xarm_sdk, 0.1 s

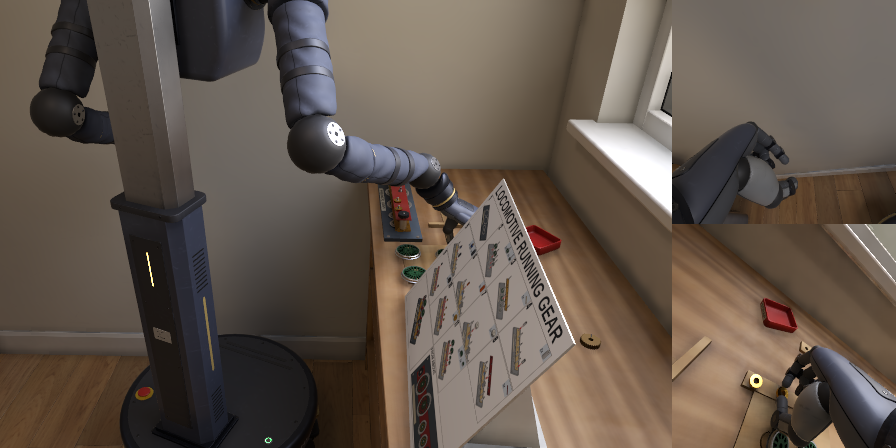R 180 -577 775, 1 -5 -100, 31 -95 5, 5, tips 18 31 107, 18 59 109, 7 44 66, -10 41 59, -22 41 53. L 204 317 749, 0 0 -100, -70 -72 0, 10, tips 15 -29 124, 15 -64 126, 6 -44 74, -10 -40 66, -22 -39 59. Base. Camera -894 -719 1418, 80 34 -49, 40 -92 1
right.set_servo_cartesian([179.9, -577.4, 775.2, 177.0, 0.1, 17.9])
right.set_gripper_position(43)
right.move_thumb(17.6, 31.5, 107.3)
right.move_index(18.4, 59.0, 108.8)
right.move_middle(6.6, 43.7, 65.5)
right.move_ring(-9.7, 40.9, 58.7)
right.move_little(-21.6, 40.8, 52.8)
left.set_servo_cartesian([203.6, 316.7, 749.1, 179.8, -0.1, -44.2])
left.set_gripper_position(89)
left.move_thumb(14.8, -29.0, 124.1)
left.move_index(15.0, -64.2, 125.6)
left.move_middle(6.0, -43.7, 74.5)
left.move_ring(-10.0, -40.3, 66.0)
left.move_little(-21.6, -38.8, 59.5)
base.move(0.0, 0.0, 0.0)

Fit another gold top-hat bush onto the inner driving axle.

right.set_servo_cartesian([184.1, -571.9, 806.2, 177.2, -0.1, 19.9])
right.set_gripper_position(0)
right.move_thumb(18.4, 34.5, 104.5)
right.move_index(19.3, 53.3, 106.4)
right.move_middle(6.6, 43.6, 64.6)
right.move_ring(-9.7, 40.8, 58.5)
right.move_little(-21.4, 40.9, 52.2)
left.set_servo_cartesian([203.5, 316.8, 749.2, 179.8, -0.1, -44.2])
left.move_thumb(14.8, -28.5, 124.2)
left.move_index(15.2, -63.9, 124.7)
left.move_middle(5.9, -43.7, 73.7)
left.move_ring(-10.0, -40.3, 66.1)
left.move_little(-21.3, -39.1, 59.0)
